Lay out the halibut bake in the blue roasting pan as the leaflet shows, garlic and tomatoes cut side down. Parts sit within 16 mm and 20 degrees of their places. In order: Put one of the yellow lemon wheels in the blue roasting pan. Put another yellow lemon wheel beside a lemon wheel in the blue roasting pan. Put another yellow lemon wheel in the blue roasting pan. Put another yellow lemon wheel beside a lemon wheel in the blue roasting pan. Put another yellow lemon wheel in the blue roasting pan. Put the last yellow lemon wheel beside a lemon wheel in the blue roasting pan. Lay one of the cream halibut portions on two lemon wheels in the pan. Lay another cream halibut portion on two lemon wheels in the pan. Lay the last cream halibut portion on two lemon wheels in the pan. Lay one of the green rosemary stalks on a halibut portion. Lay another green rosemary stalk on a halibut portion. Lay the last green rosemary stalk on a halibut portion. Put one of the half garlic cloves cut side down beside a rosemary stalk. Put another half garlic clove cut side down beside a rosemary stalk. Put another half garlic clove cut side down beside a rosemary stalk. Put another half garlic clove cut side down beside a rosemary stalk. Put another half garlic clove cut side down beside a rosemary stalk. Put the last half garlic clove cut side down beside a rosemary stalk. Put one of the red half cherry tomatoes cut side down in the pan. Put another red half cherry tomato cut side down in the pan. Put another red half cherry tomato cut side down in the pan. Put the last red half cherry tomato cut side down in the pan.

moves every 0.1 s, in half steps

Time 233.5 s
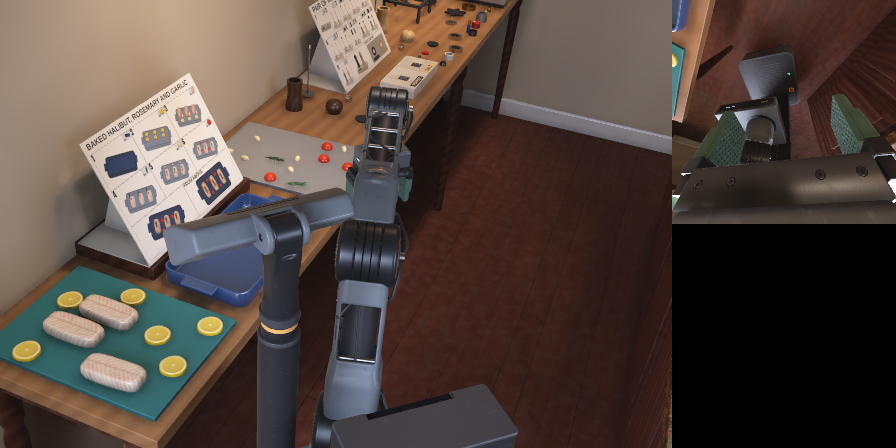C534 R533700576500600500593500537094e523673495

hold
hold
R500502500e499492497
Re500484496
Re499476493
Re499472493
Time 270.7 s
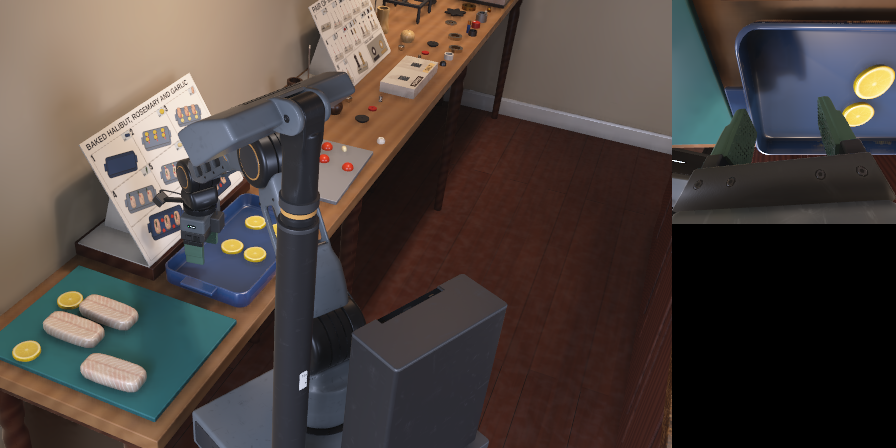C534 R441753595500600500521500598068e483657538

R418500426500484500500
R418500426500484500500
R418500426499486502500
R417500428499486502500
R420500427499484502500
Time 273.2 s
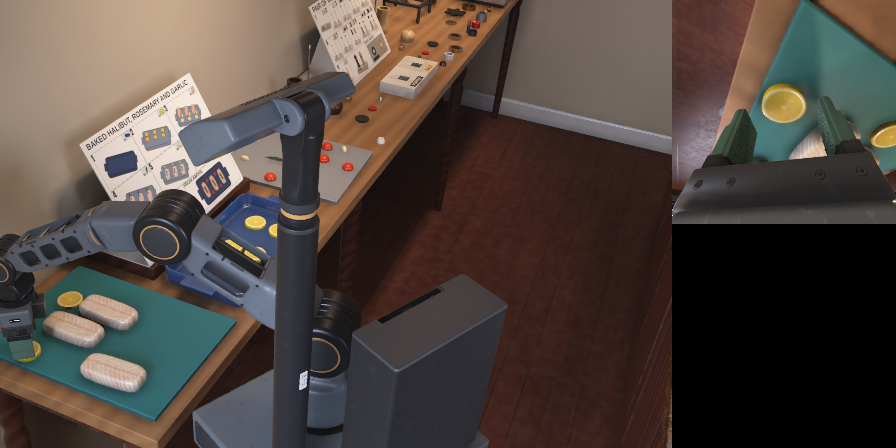C534 R368765531500600500473500596068e444681516

R502530501
R500514500
hold
hold
R500500500500500500477
hold
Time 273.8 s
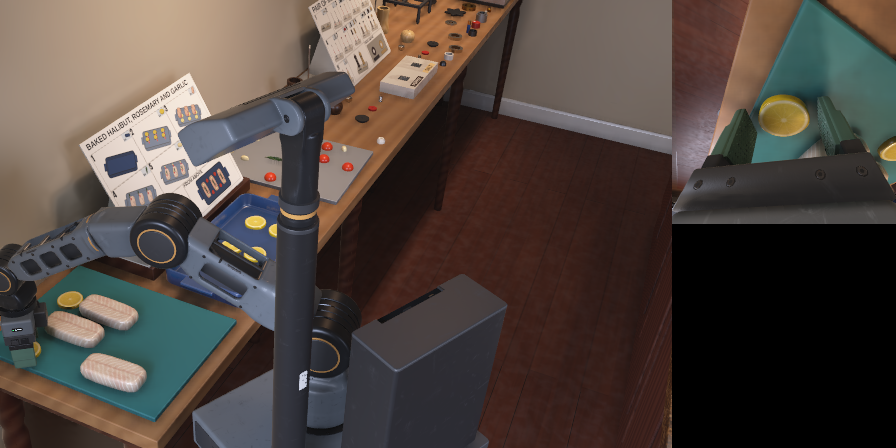C534 R368769531500600500473500596068e443683516

hold
hold
hold
hold
hold
hold
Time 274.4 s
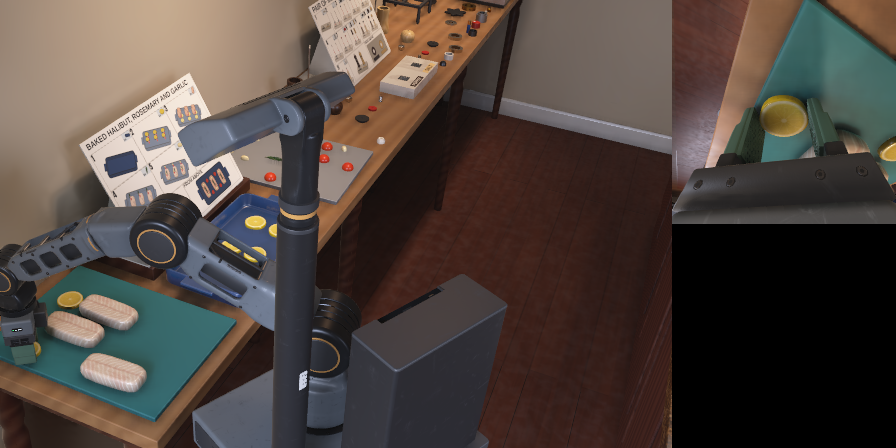C534 R368769531500600500473500596049e443683516

R502470501500500500494
R506440505
R528426525500508500500
R552436548500516500500
R569454568500520500500
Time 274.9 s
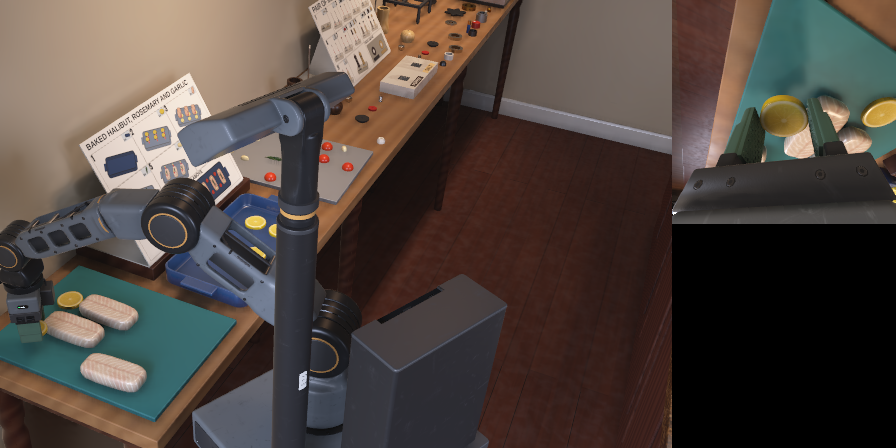C534 R373756536500600500478500598048e449674517

R580474577500520500500
R583492581501522498500
R585498580501522498500
R584500579501522498500
R585500580500520500500
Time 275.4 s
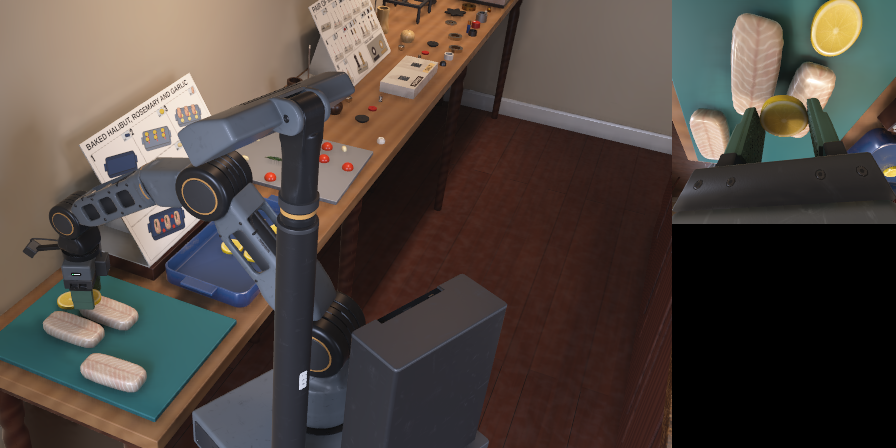C534 R395753556500600500497500600048e463663524

R585500580500520500500
R584500579500522500500
R582498578501522498500
R583500581501520498500
R583500581501520498500
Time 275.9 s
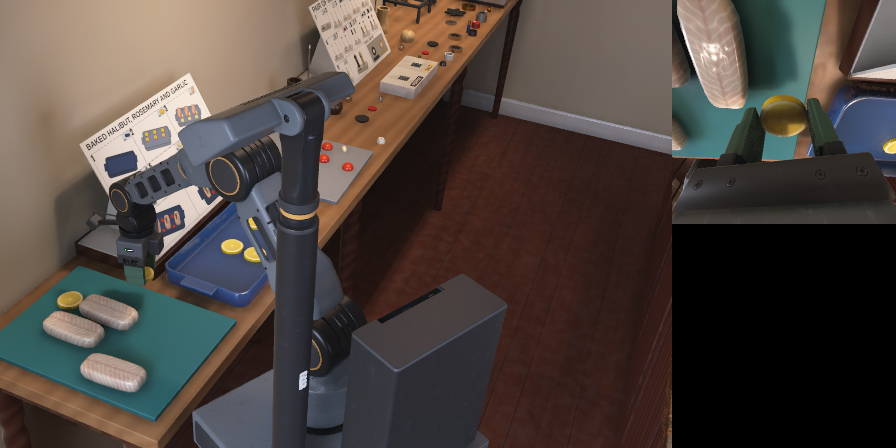C534 R417753576500600500516500599048e473658531

R583500581500522500500
R584504579500522500500
R582514578501522498500
R577534574501522498500
R565552563501520498500
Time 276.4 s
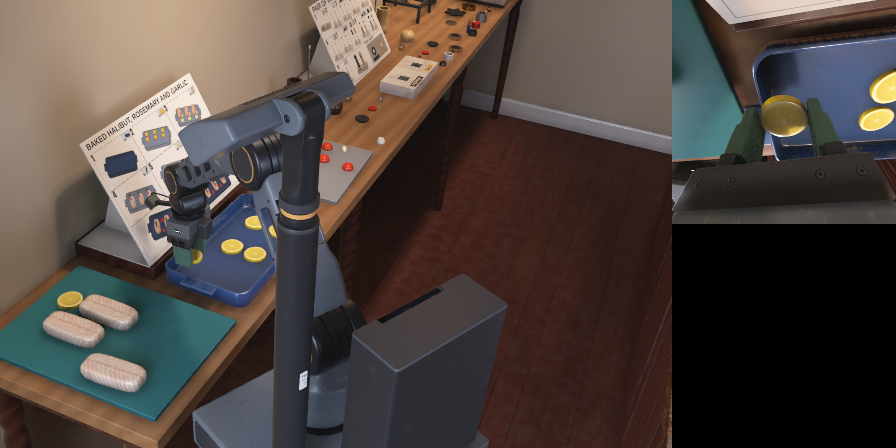C534 R439756596500600500535500593048e481659540

R540566540500512500500
R516568517502506501500
R504552502
R498532499500500500514
R498514499
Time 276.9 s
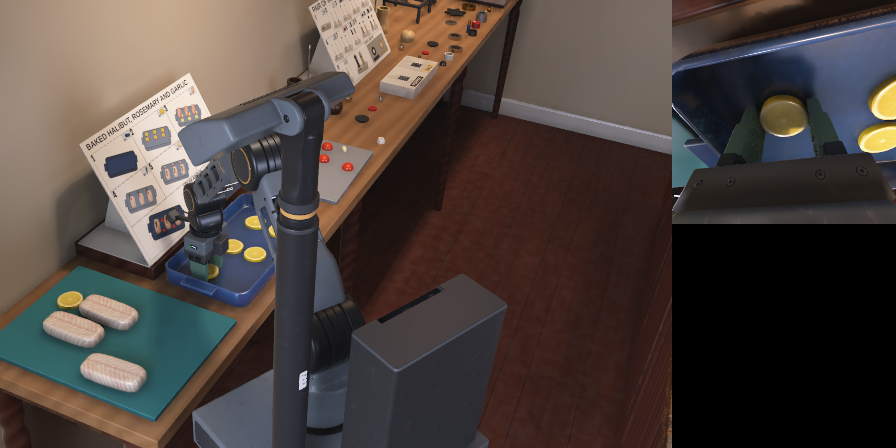C534 R445770602500600500541500591048e480665548

hold
hold
hold
hold
hold
hold
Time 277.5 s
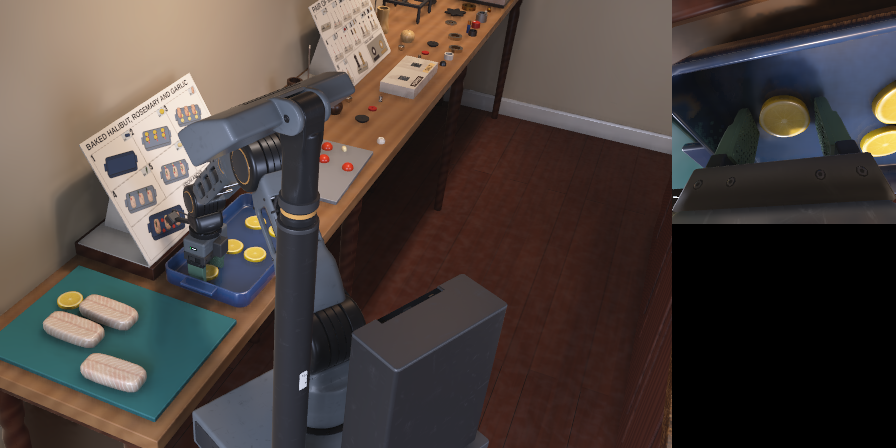C534 R444771601500600500541501591062e479665548

R500472500
R496444498500500500506
R482424487
R464424469
R444442450
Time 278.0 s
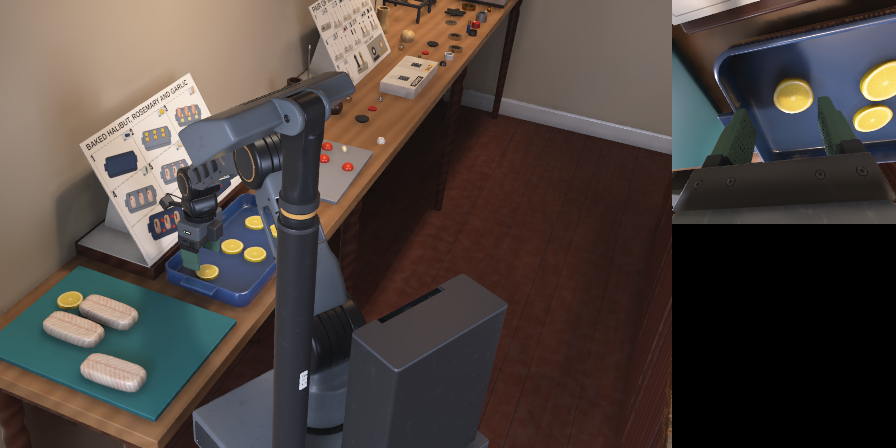C534 R441757599500600500541500591068e481660541

R428468438
R419488433
R415496433500500500500
R413500437
R407502445
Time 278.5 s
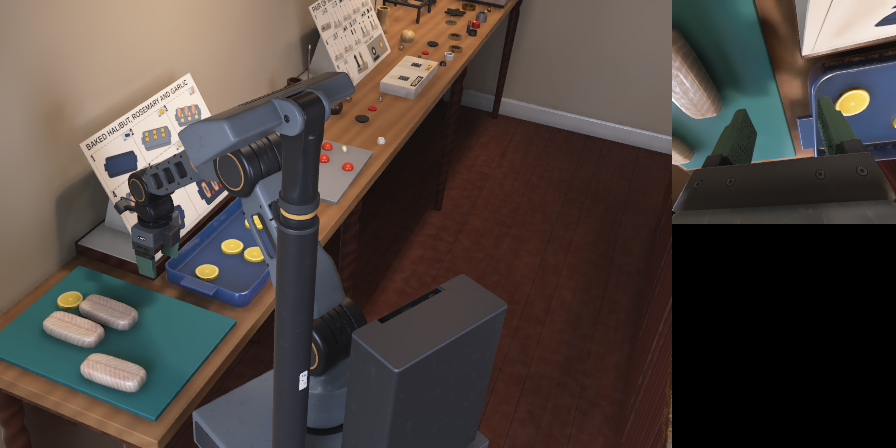C534 R420753582500600500541500591068e474659534

R402502454
R399500461
R397500469
R394502475
R395510477
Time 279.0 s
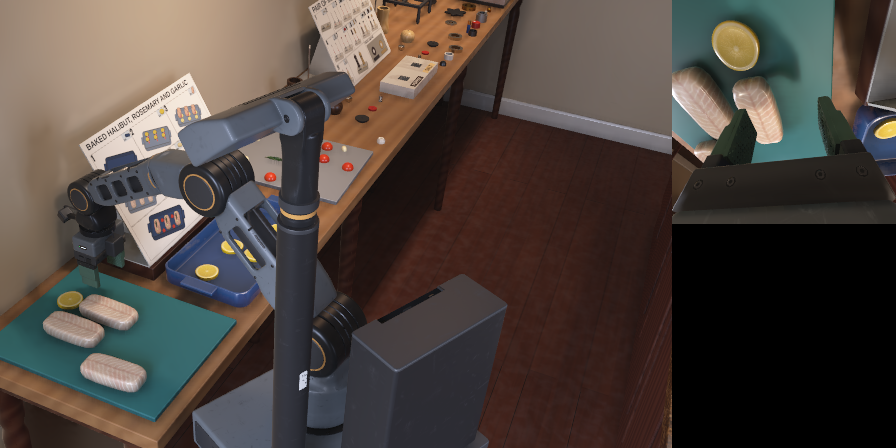C534 R393753573500600500541500591068e459669533

R401518480
R430534488
R462544495
R487532500
hold
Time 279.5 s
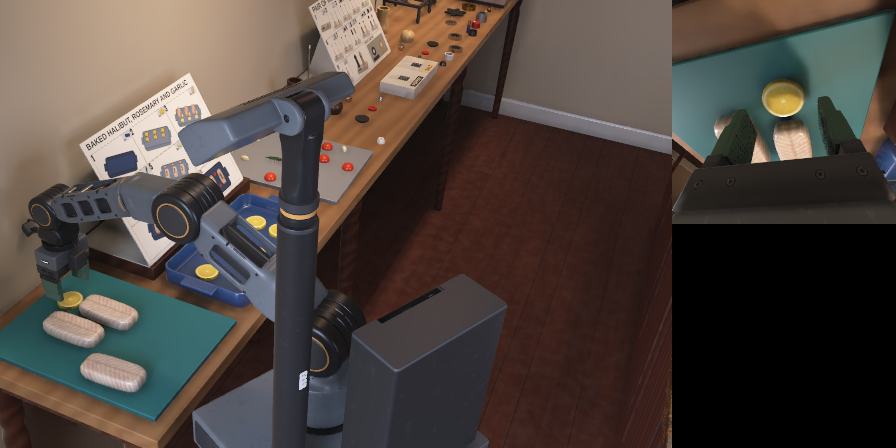C534 R377760570500600500541500591068e449683533

hold
hold
hold
R503522499
R504542497
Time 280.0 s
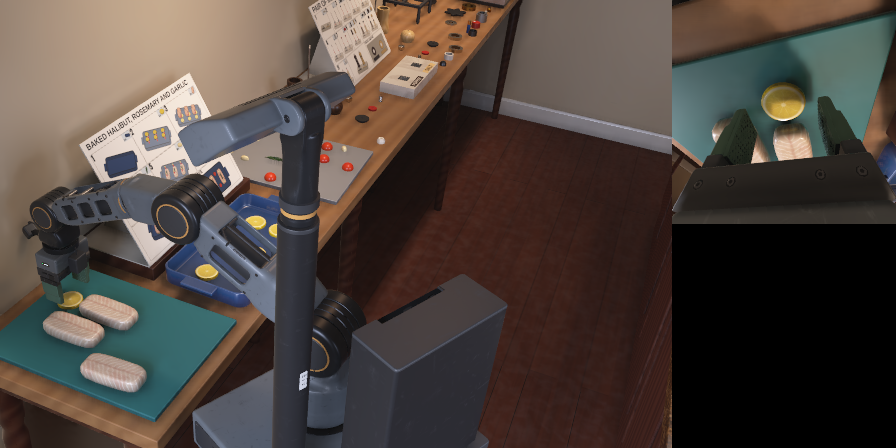C534 R378763570500600500541500591068e448683534

R503546499
R500530500
R500516500
hold
hold
R500498500500500500477
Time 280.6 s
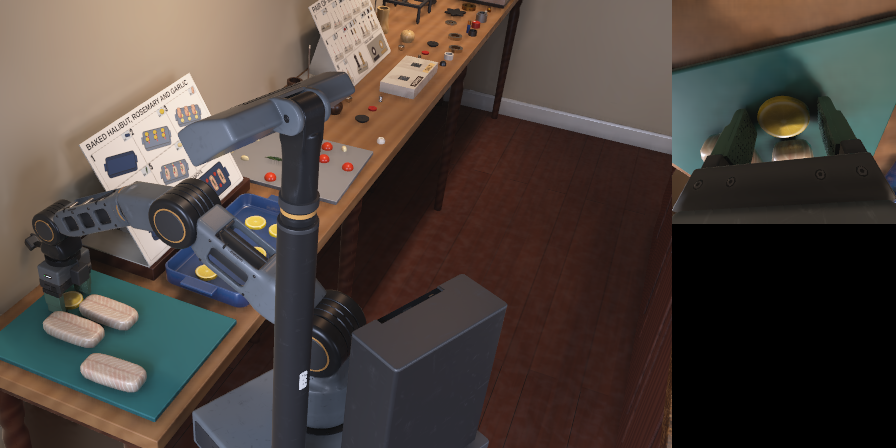C534 R378769570500600500541500591068e447686534

hold
hold
hold
hold
hold
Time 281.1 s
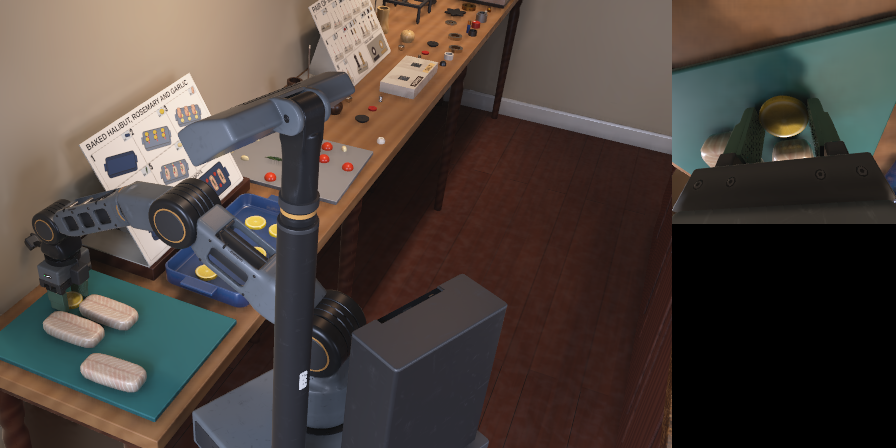C534 R378769570500600500541500591049e447686534

hold
hold
R502472501500500500494
R506444501
R530428506
R559434511
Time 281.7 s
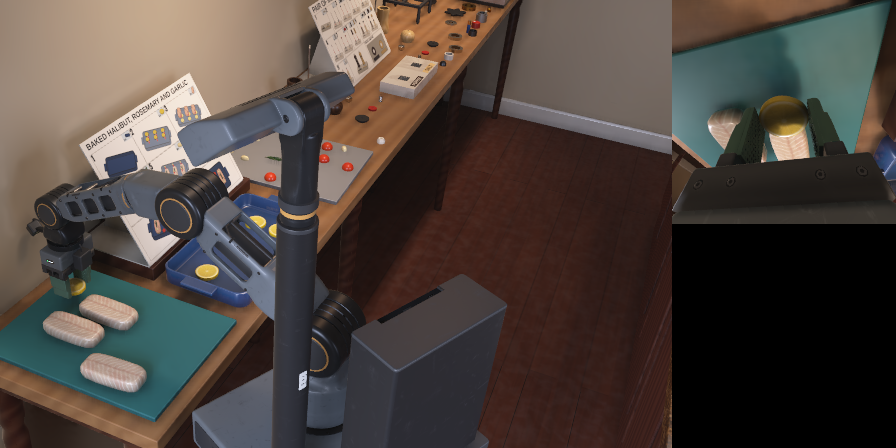C534 R382758570500600500541500591049e450680533

R584452519
R601472521
R608490525
R608496525
R607500526
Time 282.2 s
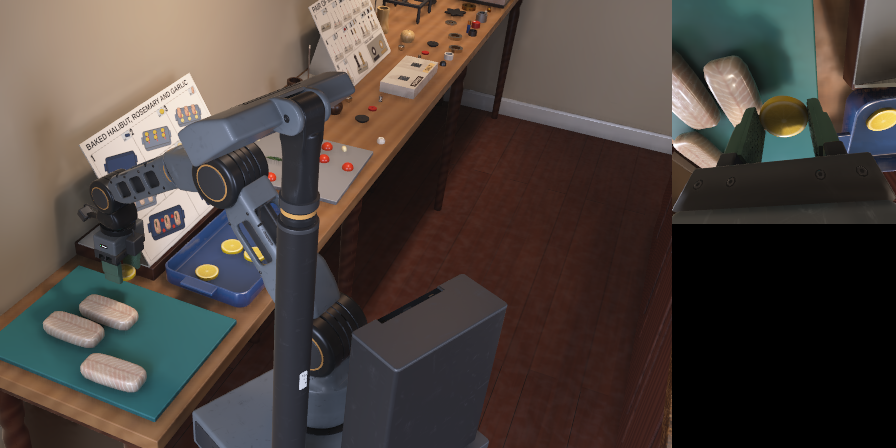C534 R408753576499600500541501591048e467663532

R607500531
R606500534
R604500538
R602500542
R600500545
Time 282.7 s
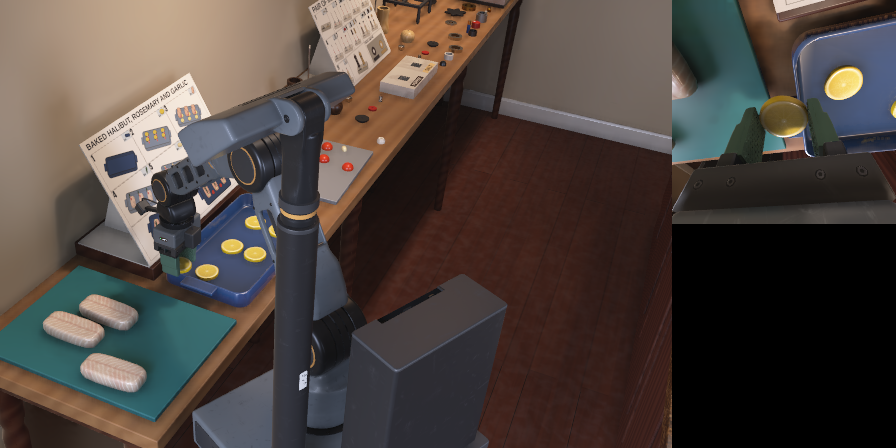C534 R435753585499600500541501591048e481655533

R599506544
R596516545
R587538541
R570558535
R541568520
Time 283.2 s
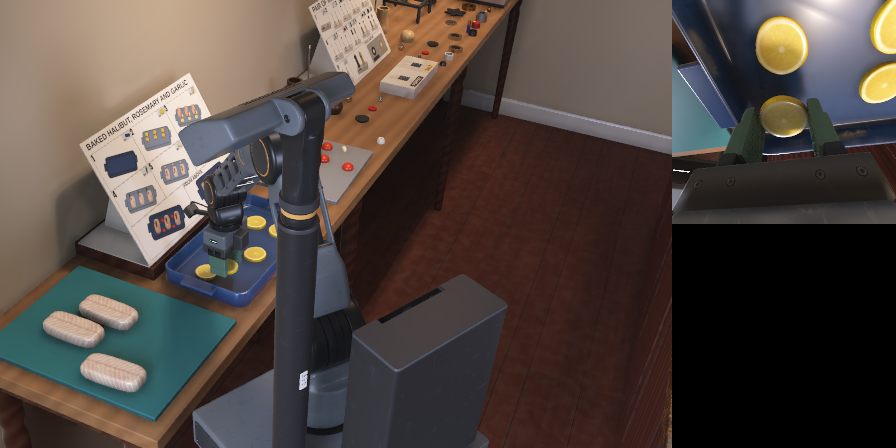C534 R457762595500600500541501591048e489655538

R516564508
R502548501
R498528499500500500514
R498512499
hold
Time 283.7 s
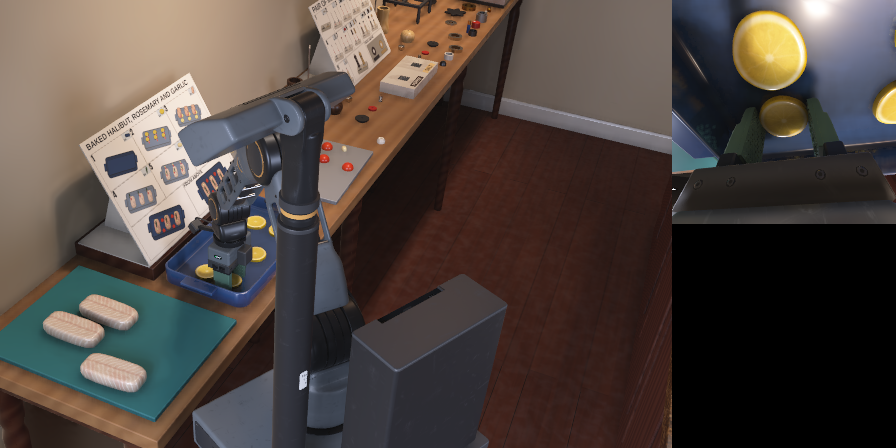C534 R458771595500600500541500591048e486659544

hold
hold
hold
hold
hold
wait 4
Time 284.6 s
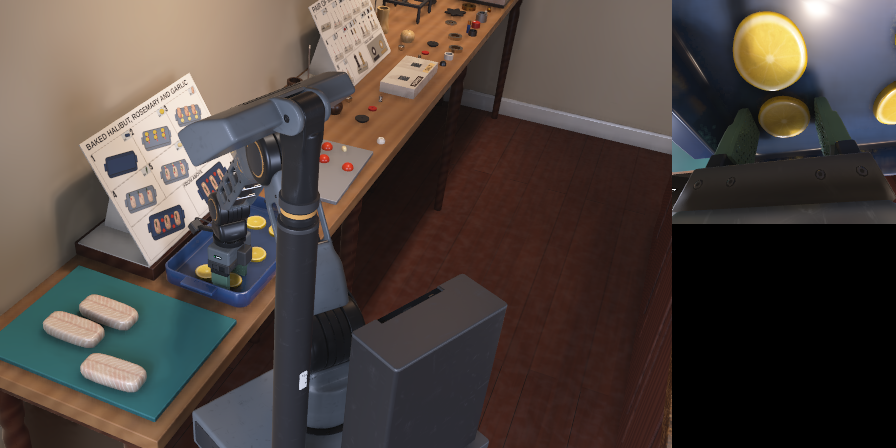C534 R458771595500600500541500591062e486659544

R502472501
R499444497500500500510
R486426478
R473428455500498500500
R460444431
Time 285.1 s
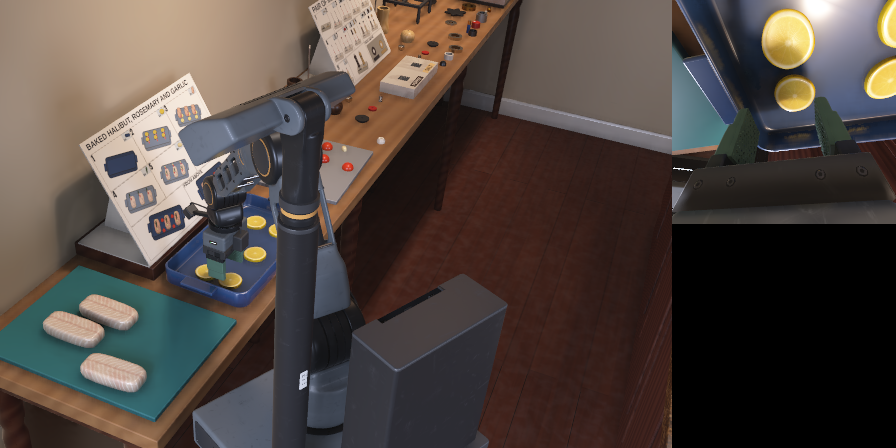C534 R455757591500600500540500591062e489653535

R453468414500496500500
R448486407
R446494406500496500500
R447498405
R445500404498496499500
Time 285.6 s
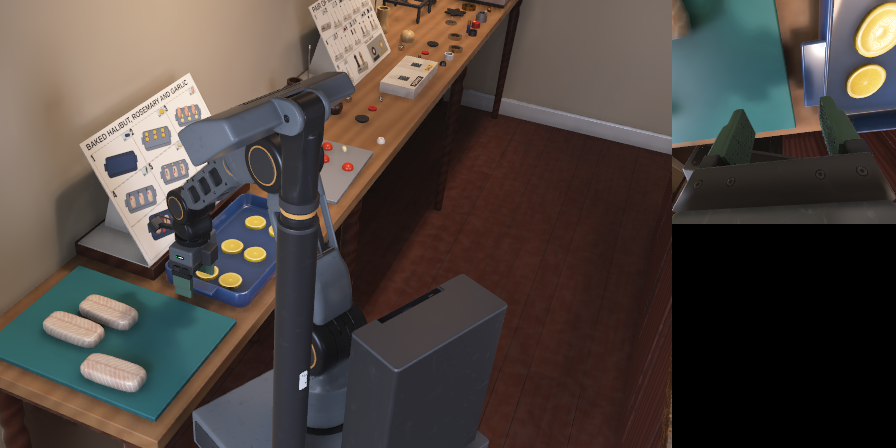C534 R442753567500600501538499593072e489649522

R445502404
R444502405499496502500
R447502405
R447500405499496502500
R445502404
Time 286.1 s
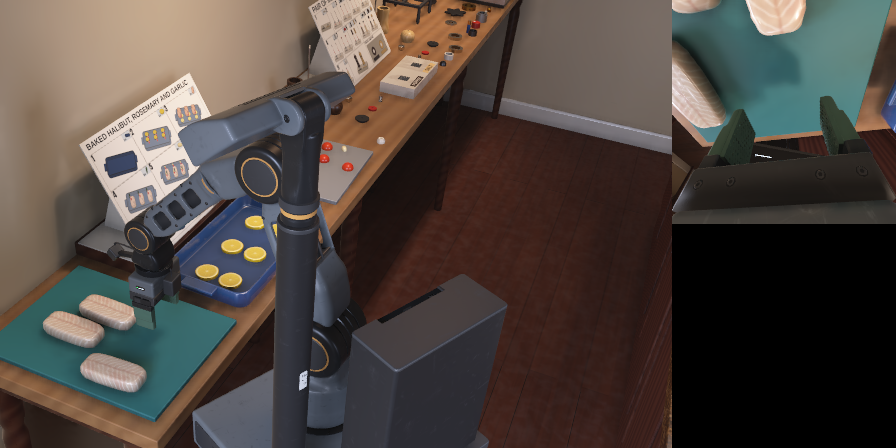C534 R427753543500600501535499594072e486648514

R444504405498496499500
R444508405
R447512409
R460526431499498502500
R475534456
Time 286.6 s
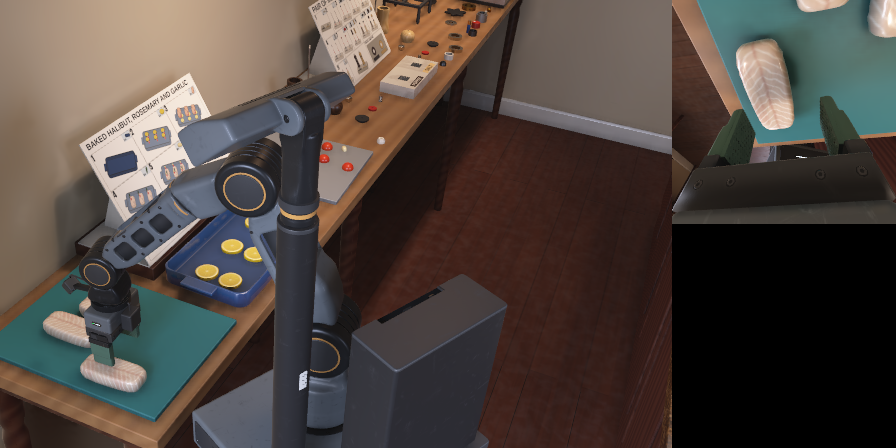C534 R414755520500600501533499594072e477651508

R489526481
R496510494
hold
hold
R500524500
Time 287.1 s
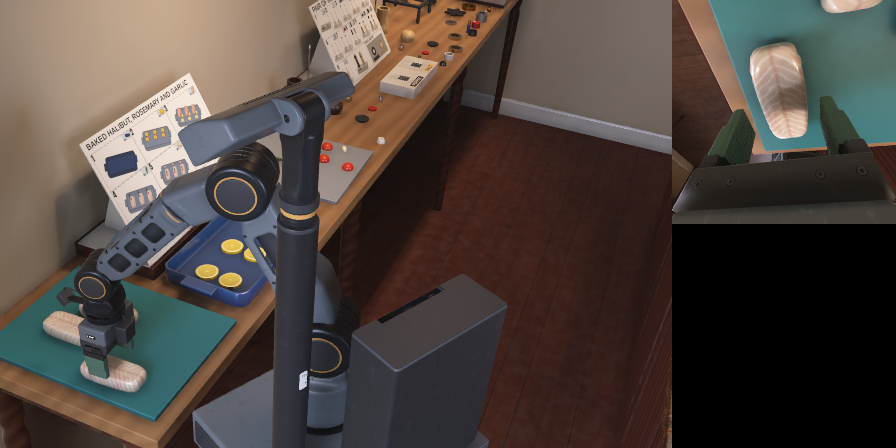C534 R412759518500600500533500594072e475652508

R500546500
R502548501
R502532501
R502516501
R500506500
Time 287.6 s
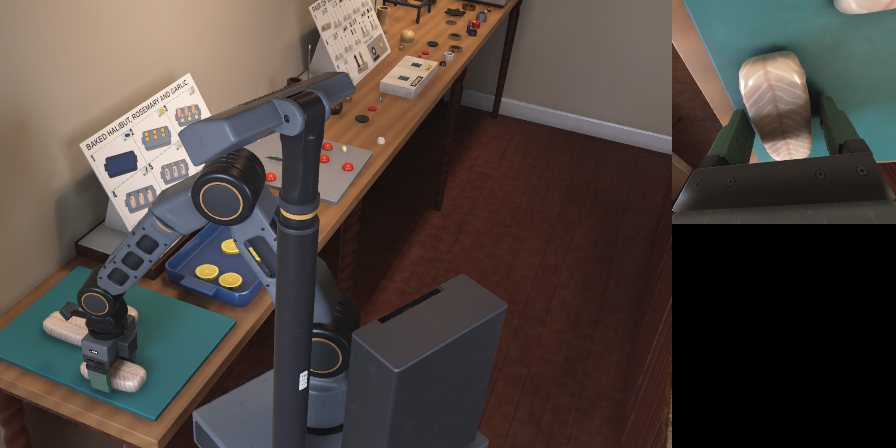C534 R412768518500600500533500594072e469655509

hold
R500500500500500500473
R500500500
hold
hold
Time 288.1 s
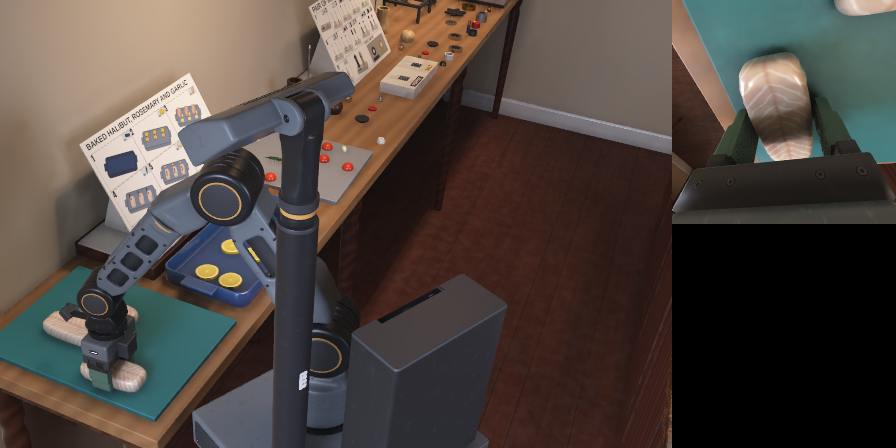C534 R412768518500600500533500594058e469655509

hold
hold
hold
hold
R502470501
R503440508500500500490
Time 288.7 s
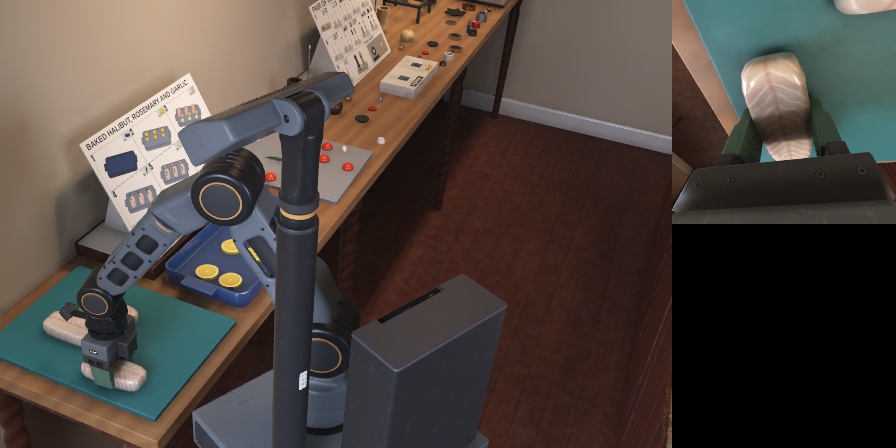C534 R412766518500600500533500594051e470654509

R517428537
R533440570500502500500
R541462594
R545478603501502498500
R548492606501502498500
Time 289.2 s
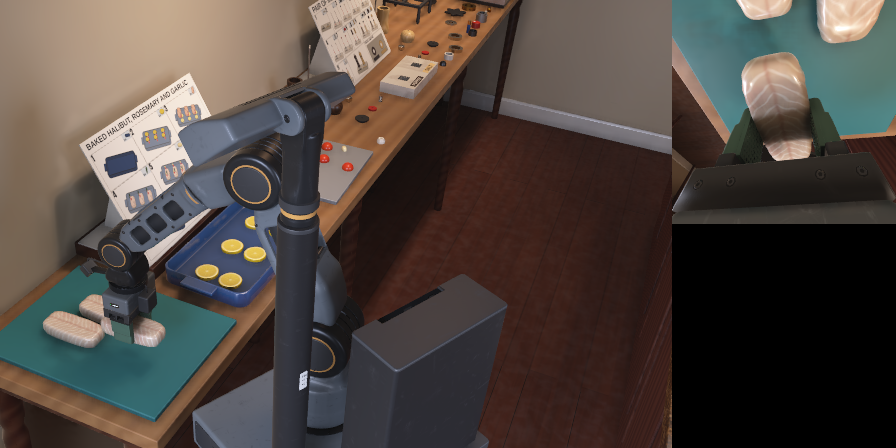C534 R421753535500600500534500594050e482649513

R550498607
R549500609500502500500
R547500608
R547500608501502498500
R549500609503502499500
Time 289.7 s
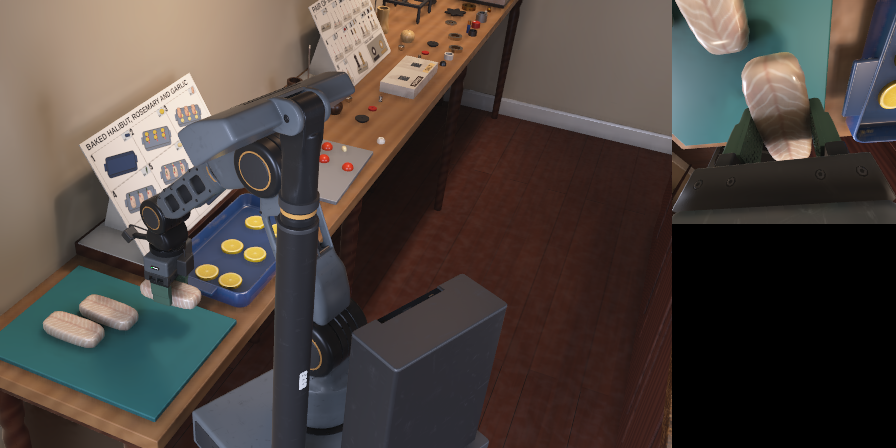C534 R434753563500600499535501594050e485650522

R549502609503502499500
R547502608
R547500608500502500500
R549500609500504500500
R549500609
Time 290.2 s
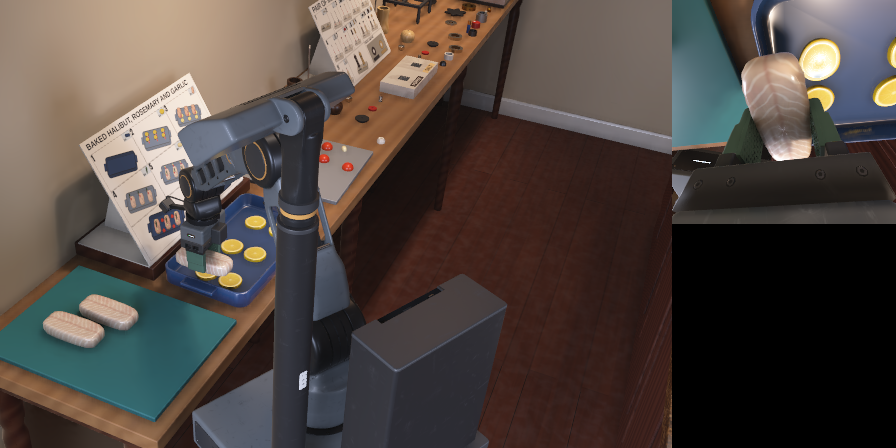C534 R447753590500600499537501593050e487654534

R546500610
R546500610503502499500
R549502609
R549502609500502500500
R549502609500502500500
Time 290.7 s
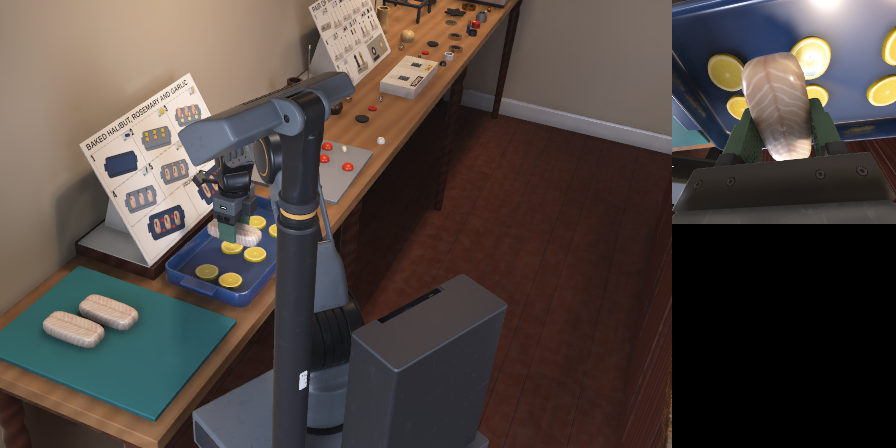C534 R460753618500600499539501592050e489663550

R546504610
R547508608503502499500
R546520605502504501500
R542536596
R528554565
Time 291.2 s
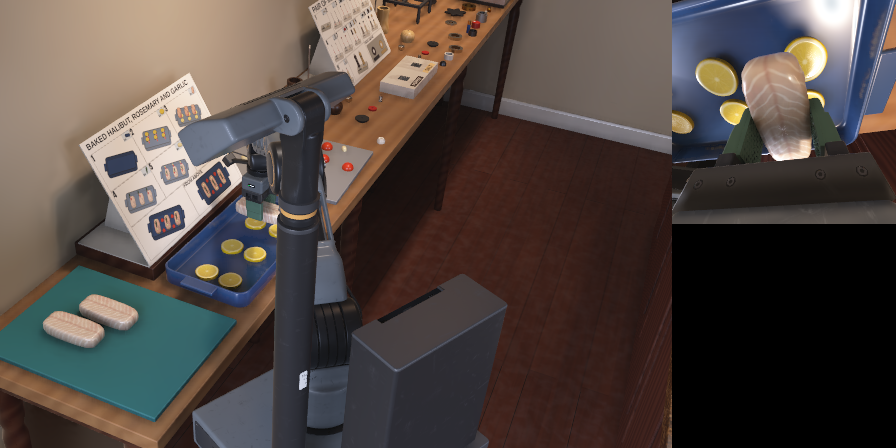C534 R472757645499600499541501591050e492680567

R514562531
R504552511
R501534503501500498516
R500516500
R498504499
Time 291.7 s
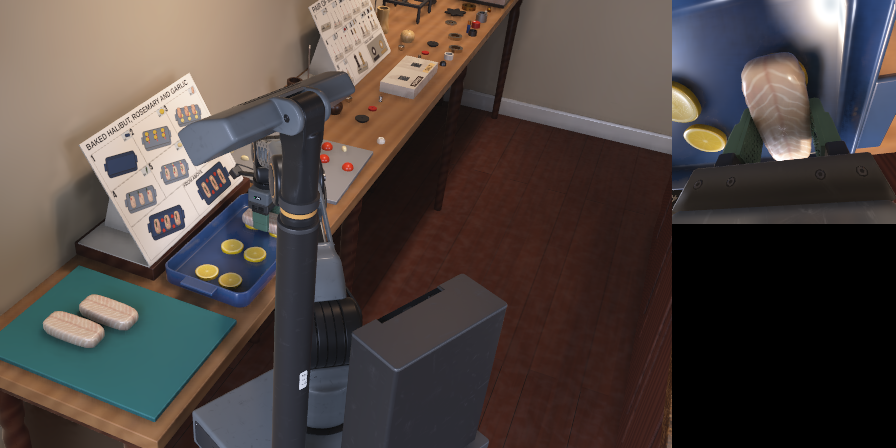C534 R474767649500600500541500591054e493689572

hold
hold
hold
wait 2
R500472500
R496444494500500500497
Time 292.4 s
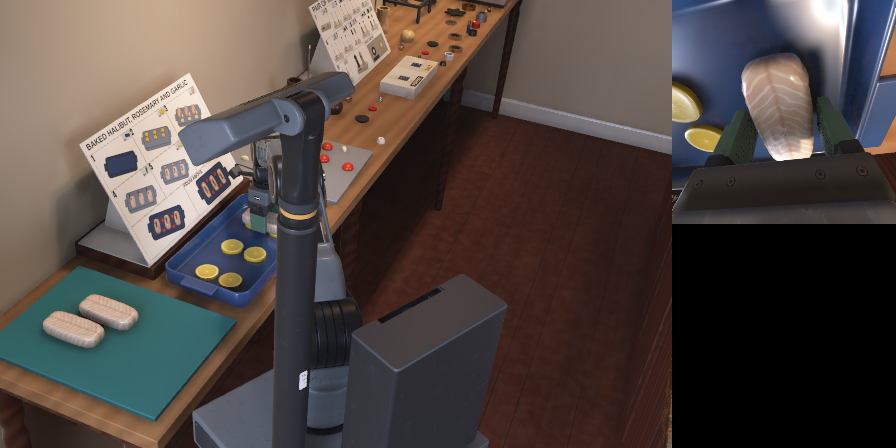C534 R474766649500600500541500591066e492688571

R478432471
R456442445
R440460428500500500500
R433478418
R433492415
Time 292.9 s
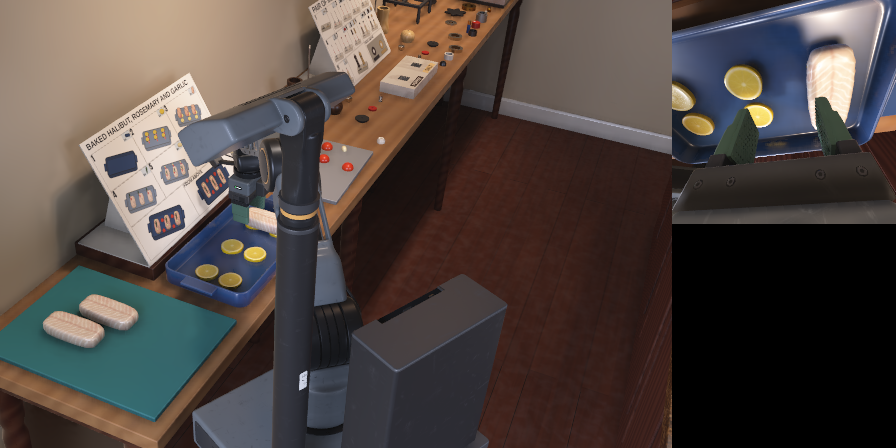C534 R463753635500600500541500591063e489673560

R431496414
R432498413
R432500413
R431500414
R431500414
